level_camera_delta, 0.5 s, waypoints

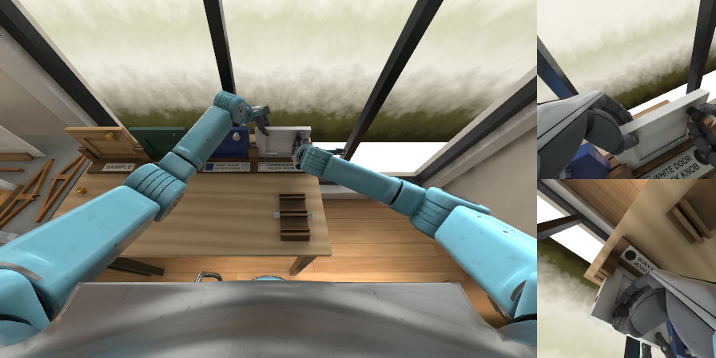R 115 469 496, 0 0 100, -23 97 0, 26, tips 15 26 124, 24 67 125, 7 68 124. L -7 461 532, 42 91 0, 0 0 -100, 13, tips 15 -33 124, 24 -60 125, 6 -61 125. Base. Head 0 56. Camera 631, 0 83 56, 100 0 0

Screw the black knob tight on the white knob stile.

R500500500500501369502t500499500i500502500m500501501 L500501500500500500487t503474490i497515494m499513494 B500500500
